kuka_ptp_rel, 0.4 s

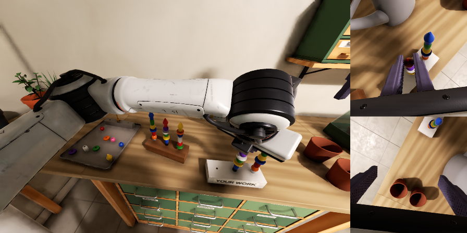R joints 155 55 -125 84 -58 115 -85, 392 -386 327, 0 0 -100, 94 34 0, 128. L joints 100 -1 -81 103 -113 80 66, 414 -180 173, 47 -40 -78, -65 -76 0, 20. Torso joints 307. Base. Head 6 35. Camera 157 10 443, 82 9 -57, 10 -99 0

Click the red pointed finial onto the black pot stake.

R: PTP_REL {A1 0.07, A2 0.06, A3 0.01, A4 0.16, A5 0.02, A6 -0.01, A7 0.11}
L: PTP_REL {A1 1.07, A2 0.00, A3 1.35, A4 -0.60, A5 1.41, A6 0.83, A7 -0.79}
L: GRIP(0.0)
